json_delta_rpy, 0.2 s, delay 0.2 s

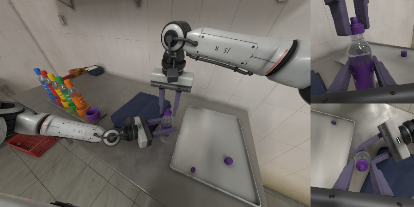R 460 41 206, 0 0 -100, 7 100 0, 41. L 473 22 112, 57 -81 -17, -82 -57 0, 51. Base. Head 14 40. Camera 153 20 504, 74 18 -64, 24 -97 0

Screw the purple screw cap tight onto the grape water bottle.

{"right": {"position": {"x": -0.1, "y": 0.5, "z": -0.2}, "grip": 0.01}, "left": {"grip": 0.38}}
